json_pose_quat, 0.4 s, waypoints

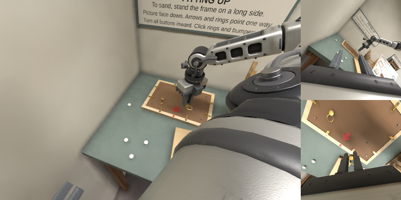R 254 -465 108, 0 2 -100, -34 -94 -2, 15. L 283 18 151, 35 -93 0, -78 -30 55, 49. Base. Head -47 46. Camera 94 -59 540, 47 -51 -72, -73 -68 0
{"right": {"position": [0.254, -0.465, 0.108], "rotation": [0.008, -0.985, 0.175, 0.001], "gripper": 0.015}, "left": {"position": [0.283, 0.018, 0.151], "rotation": [0.552, 0.673, -0.218, 0.443], "gripper": 0.049}, "base": [0.000, 0.000, 0.000], "head": [-0.825, 0.801]}

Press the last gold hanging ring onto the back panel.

{"right": {"position": [0.235, -0.521, 0.073], "rotation": [0.001, -0.867, 0.499, 0.002], "gripper": 0.000}, "base": [0.000, 0.000, 0.001], "head": [-0.819, 0.801]}
